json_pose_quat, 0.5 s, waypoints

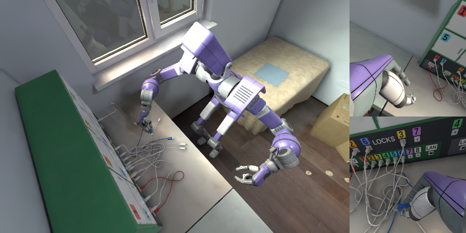R 528 -131 82, 0 65 -76, 89 -34 -29, 4, tips 15 32 125, 16 58 126, 6 44 65, -10 42 58. L 359 402 163, 42 -73 -54, -86 -50 0, 12, tips 15 -27 124, 15 -66 126, 7 -43 74, -10 -40 66. Base. Camera 674 400 1006, -30 -45 -84, -76 64 -7
{"right": {"position": [0.528, -0.131, 0.082], "rotation": [0.294, -0.798, -0.494, -0.181], "gripper": 0.004, "thumb": [0.015, 0.032, 0.125], "index": [0.016, 0.058, 0.126], "middle": [0.006, 0.044, 0.065], "ring": [-0.010, 0.042, 0.058]}, "left": {"position": [0.359, 0.402, 0.163], "rotation": [0.239, 0.762, -0.437, 0.414], "gripper": 0.012, "thumb": [0.015, -0.027, 0.124], "index": [0.015, -0.066, 0.126], "middle": [0.007, -0.043, 0.074], "ring": [-0.010, -0.040, 0.066]}, "base": [0.000, 0.000, 0.000]}

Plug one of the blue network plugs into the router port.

{"right": {"position": [0.590, -0.236, 0.086], "rotation": [0.214, -0.905, -0.240, -0.279], "gripper": 0.000, "thumb": [0.015, 0.042, 0.122], "index": [0.018, 0.048, 0.123]}, "left": {"rotation": [0.238, 0.763, -0.436, 0.414], "gripper": 0.013, "thumb": [0.015, -0.027, 0.125], "middle": [0.007, -0.044, 0.074]}}
